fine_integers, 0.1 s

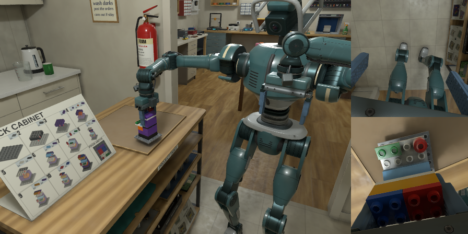R 422 -423 126, 0 0 -100, -100 -5 0, 63. L 393 140 302, 0 0 -100, 0 -100 0, 110. Base. Camera 1107 321 613, -69 -58 -43, -64 77 -1
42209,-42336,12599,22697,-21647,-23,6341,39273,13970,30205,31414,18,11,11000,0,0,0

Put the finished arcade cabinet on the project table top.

46386,-40415,12499,22704,-21659,44,5343,39260,13973,30203,31411,16,8,11000,-7,-5,-3
